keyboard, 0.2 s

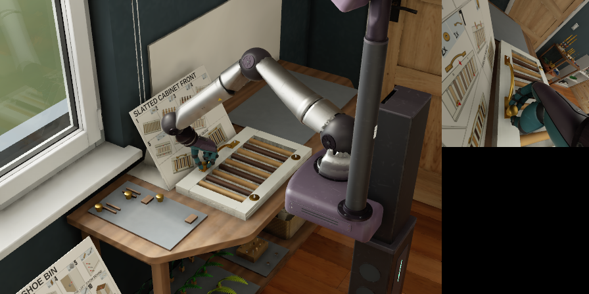R -71 1328 1905, 0 100 0, 88 0 48, 13, tips 7 32 123, 25 61 125, 5 59 124, -10 42 57, -21 41 51. Base. Camera 1382, -1 55 83, 100 1 0

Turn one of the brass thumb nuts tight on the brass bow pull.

> a1 x13 thumb 2 0 0 index 0 -2 0 little -1 2 -2
